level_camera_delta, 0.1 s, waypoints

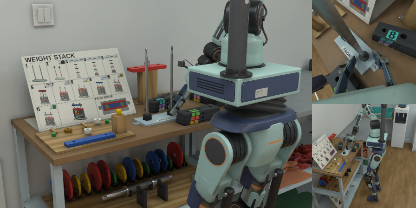R 72 475 1616, -57 82 -4, -7 1 100, 63. Base. Camera 502, 0 27 96, 100 0 0

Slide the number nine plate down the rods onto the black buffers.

R500499500500502500512 B500500500
